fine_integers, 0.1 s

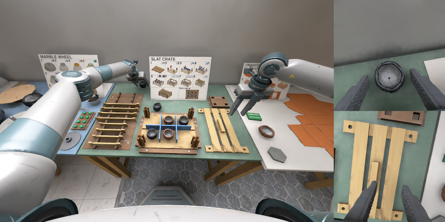R 511 -371 139, 0 0 -100, -3 -100 0, 50. L 923 205 22, 49 -12 -86, -8 -99 9, 84. Base. Head 0 49. Camera 134 -1 586, 66 0 -75, 0 -100 0
51097,-37071,13883,31398,-475,16,4959,92282,20520,2212,29305,-885,7788,8430,0,0,0,-3,8499

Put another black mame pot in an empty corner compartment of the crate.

51112,-37083,13871,31401,-477,14,4959,92278,20536,2199,29318,-889,7770,4430,-2,-1,2,-7,8499
